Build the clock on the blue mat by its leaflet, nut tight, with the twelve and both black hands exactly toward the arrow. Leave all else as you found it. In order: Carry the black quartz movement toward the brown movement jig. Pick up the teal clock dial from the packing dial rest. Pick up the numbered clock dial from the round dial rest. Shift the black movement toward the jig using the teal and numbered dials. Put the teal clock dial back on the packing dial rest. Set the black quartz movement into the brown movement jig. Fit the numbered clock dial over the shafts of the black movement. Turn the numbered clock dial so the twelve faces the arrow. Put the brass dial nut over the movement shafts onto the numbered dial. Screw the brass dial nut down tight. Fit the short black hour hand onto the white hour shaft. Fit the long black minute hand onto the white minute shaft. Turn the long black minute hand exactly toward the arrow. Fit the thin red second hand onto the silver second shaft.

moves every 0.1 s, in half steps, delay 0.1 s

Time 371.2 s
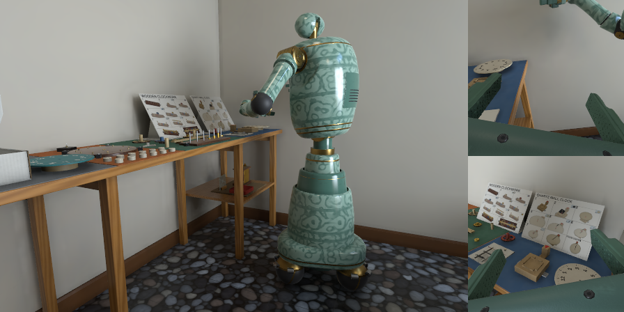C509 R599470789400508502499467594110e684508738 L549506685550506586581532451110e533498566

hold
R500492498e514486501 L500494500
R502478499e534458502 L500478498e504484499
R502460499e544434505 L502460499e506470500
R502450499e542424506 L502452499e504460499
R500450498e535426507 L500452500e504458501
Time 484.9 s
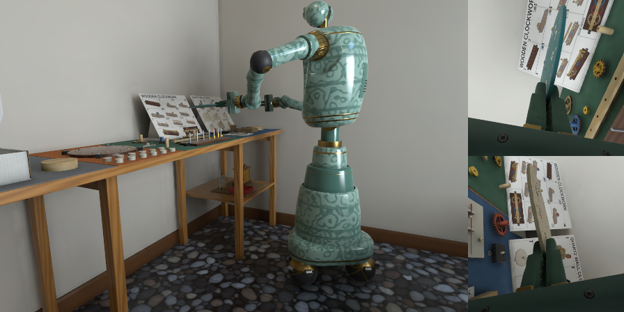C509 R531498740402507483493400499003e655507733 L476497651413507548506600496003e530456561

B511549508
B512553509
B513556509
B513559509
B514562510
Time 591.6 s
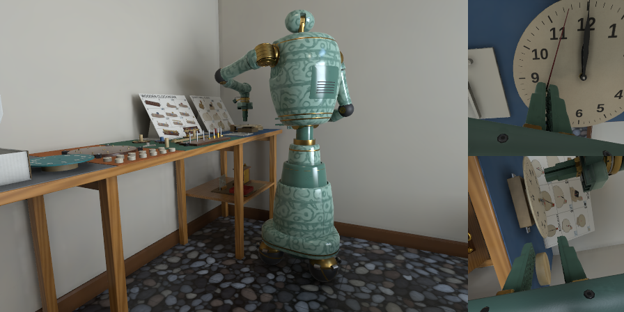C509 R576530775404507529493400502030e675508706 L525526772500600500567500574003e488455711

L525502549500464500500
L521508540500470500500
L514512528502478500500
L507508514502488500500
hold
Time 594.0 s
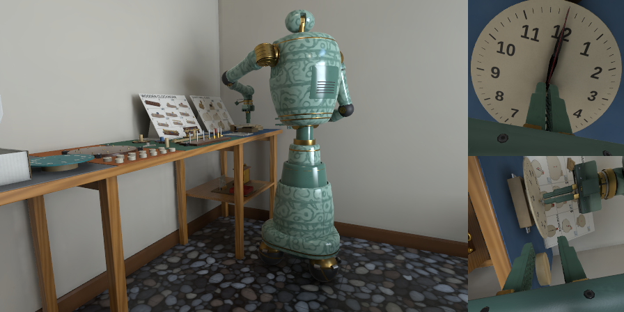C509 R576530775404507529493400502030e675508706 L529530781500600500548500588003e496457719

L499504498
L499506498
L500508498
hold
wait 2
L499504498
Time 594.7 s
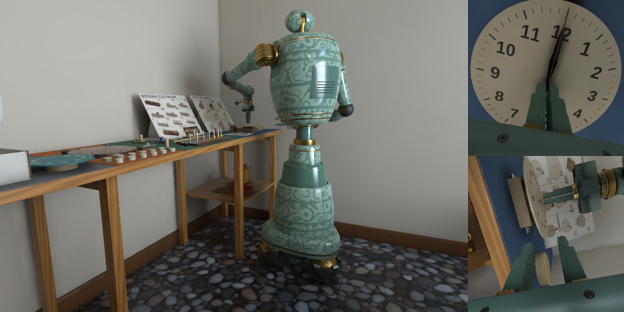C509 R576530775404507529493400502030e675508706 L529530781500600500548500588003e496457719

L499500498
hold
L500500498500500500510
L500500500500500500506
hold
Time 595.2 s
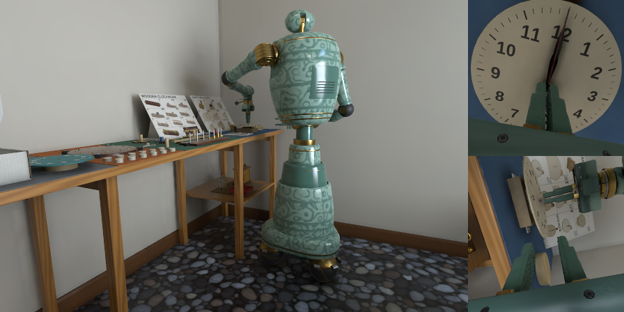C509 R576530775404507529493400502030e675508706 L529530781500600500548500588014e496457719

hold
L500498498
L500492500
L500486500
L502488500
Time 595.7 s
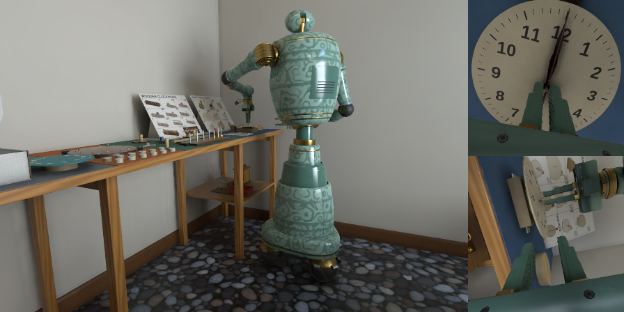C509 R576530775404507529493400502030e675508706 L529529781500600500548500588009e496457719

hold
hold
L500500500500502500491
hold
hold
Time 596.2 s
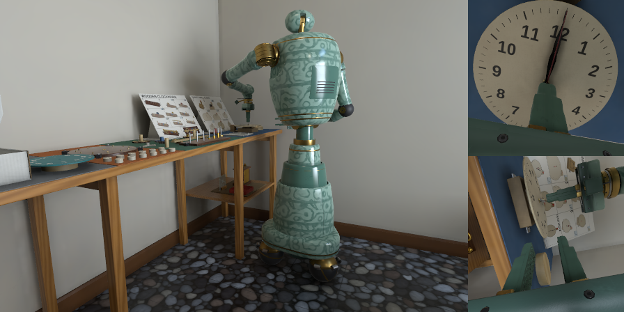C509 R576530775404507529493400502030e675508706 L529528782500600500549500587000e496456719

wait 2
L500504500
L500508500
L500508498
L500508498
L500510500
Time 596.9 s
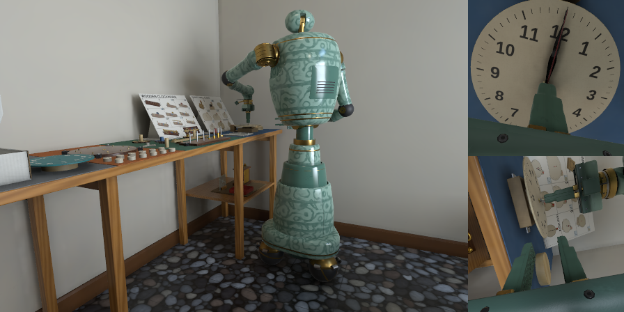C509 R576530775404507529493400502030e675508706 L529530781500600500549500587000e496457719

L500512500
L500514500
L498518500
hold
hold
L499510498
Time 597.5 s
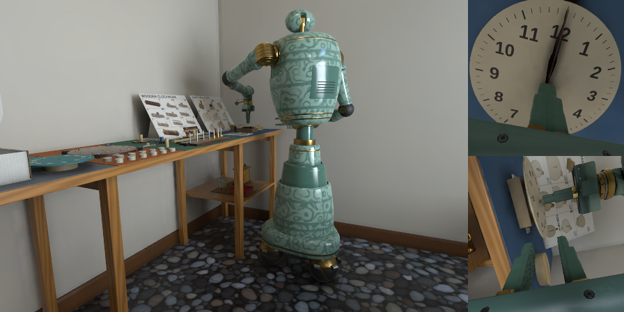C509 R577530775404507529493400502030e675508706 L529530782500600500549500587000e497458719

L499502498
L499498498
L500496498500498500512
L500496500
hold
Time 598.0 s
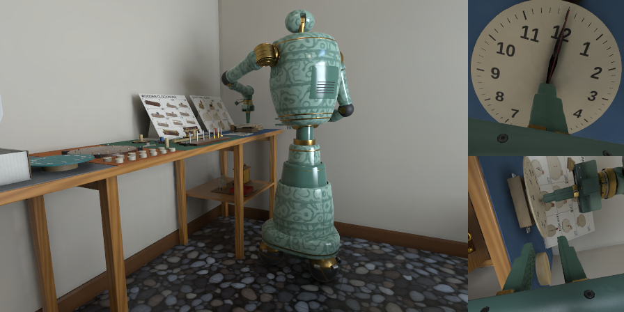C509 R576530775404507529493400502030e675508706 L529530781500600500548500588012e496457719

L500498500
hold
L500502498
L500506498
L500506500
hold
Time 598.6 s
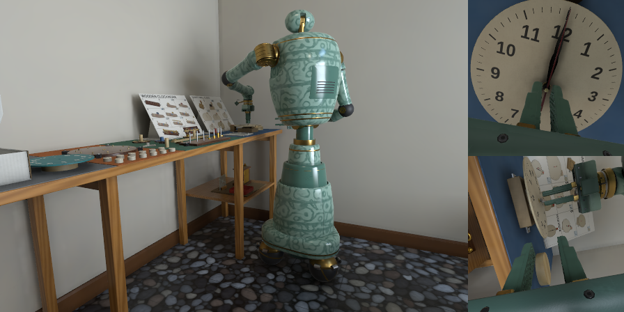C509 R576530775404507529493400502030e675508706 L529530781500600500548500588012e496458719

hold
L500500498500500502488
hold
hold
hold
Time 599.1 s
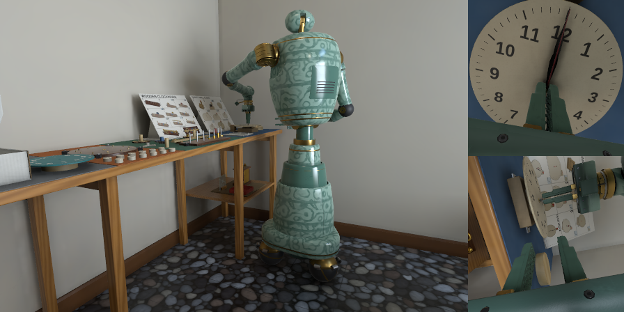C509 R576530775404507529493400502030e675508706 L529530781499600500548500588003e496458719

hold
L500496500
L500494500
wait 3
L500500500
L500502500
hold
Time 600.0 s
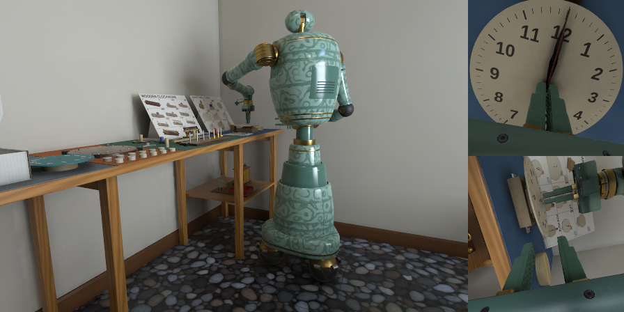C509 R576530775404507529493400502030e675508706 L529530781500600500548500588003e497458719

L500500500500500500516
hold
L500500498
hold
L500500498500500500540
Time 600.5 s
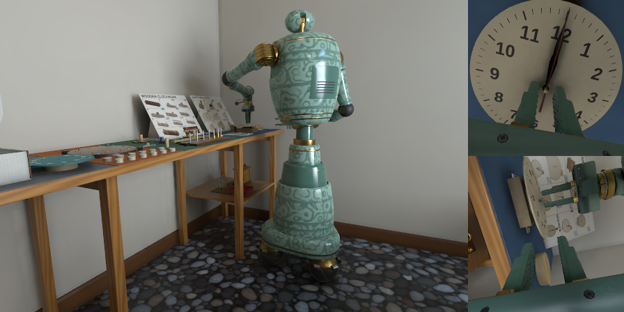C509 R576530775404507529493400502030e675508706 L529530781500600500548500588019e497458719

L500500500500500500540
L500500500500500500540
L500500500500500500540
L500502500500500500521
L502508499
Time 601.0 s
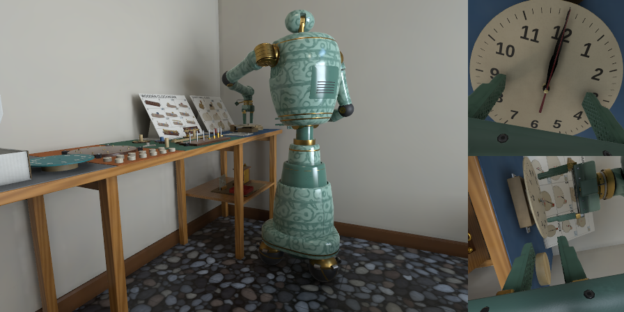C509 R576530775404507529493400502030e675508706 L529531781500600500548501588109e497458719

L502514499
L500512500
L500508500
hold
L500502498
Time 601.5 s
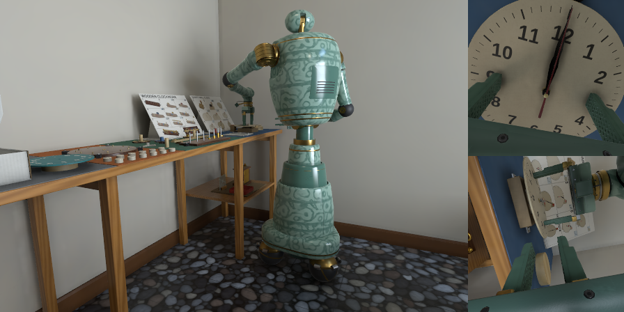C509 R576530775404507529493400502030e675508706 L529533781500600500548500588109e497459719

L500502498500496500500
L500502498500494500500
L500502500500494500500
hold
hold
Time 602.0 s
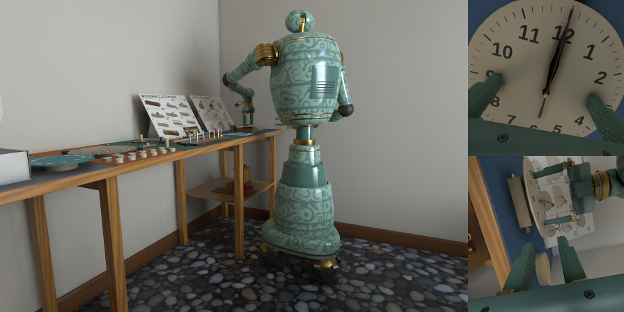C509 R576530775404507529493400502030e675508706 L529533781500600500545500589109e497459719

L500478498
L500454500501500502500
L497438503510500509500e478458499
L492436506521500516500
L490434508526500519500
